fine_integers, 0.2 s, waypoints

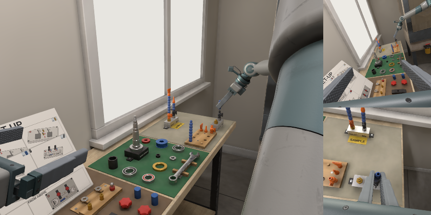R 663 -592 118, 57 13 -81, 22 -97 0, 15. L 453 396 329, 46 -86 -22, -89 -42 -19, 128. Base. Camera 37 539 525, 65 -69 -31, -73 -68 -1
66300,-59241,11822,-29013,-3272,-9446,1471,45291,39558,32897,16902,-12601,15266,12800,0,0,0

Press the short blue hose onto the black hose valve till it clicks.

66262,-59550,11777,-29058,-3264,-9470,18,45336,39640,32812,16892,-12602,15277,12800,24,6,1
